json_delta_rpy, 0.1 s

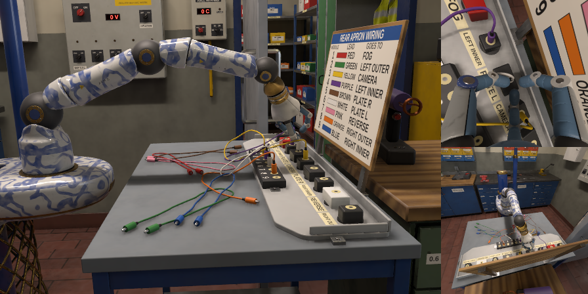R 806 83 943, 46 34 -82, 66 -75 6, 18, tips 0 -17 133, 15 8 133, -15 8 133. Base. Camera 520 -1176 1203, 3 97 -22, 100 -4 -3

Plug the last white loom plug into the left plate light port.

{"arm": {"position": {"x": 1.5, "y": 1.2, "z": -3.9}}}
